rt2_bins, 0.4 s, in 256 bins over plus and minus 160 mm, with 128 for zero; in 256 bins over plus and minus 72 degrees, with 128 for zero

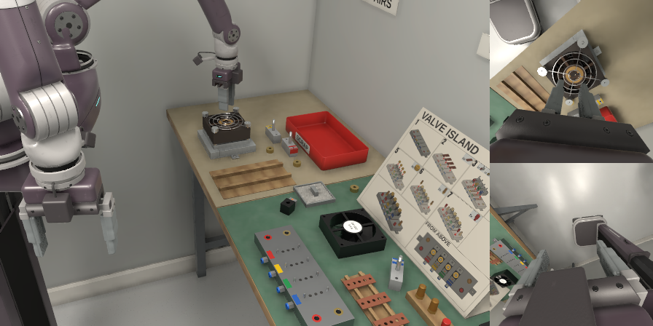R 218 -343 300, 0 0 -100, -100 -6 0, 94. L 425 446 149, 0 0 -100, 42 91 0, 30. Base. Camera 455 -880 799, 2 84 -55, 100 -1 2

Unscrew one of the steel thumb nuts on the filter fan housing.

0 128 128 128 128 128 128 0 135 147 122 128 128 73 174 128 128 128
